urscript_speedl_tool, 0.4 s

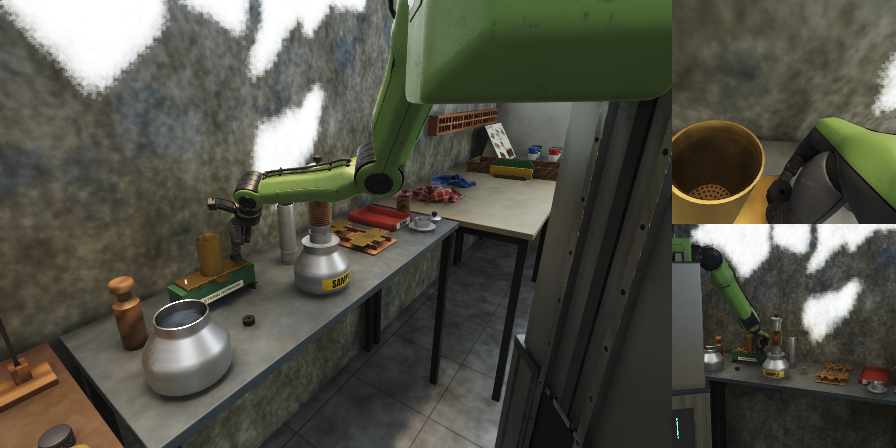R -267 375 820, -16 99 -6, -34 0 94, 12, tips 16 27 124, 15 65 125, 7 44 69, -10 40 61. Base. Camera 480, -1 34 94, 100 2 0

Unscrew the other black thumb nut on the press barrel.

speedl(in_tool([0.004, -0.001, 0.000, 0.04, -0.50, -0.66]), a=5)
rq_move(255)
set_thumb([0.000, 0.000, 0.000])
set_index([0.000, 0.000, 0.000])
set_middle([0.000, 0.000, -0.009])
set_ring([0.000, 0.003, -0.009])
set_base([0.000, 0.000, 0.000])
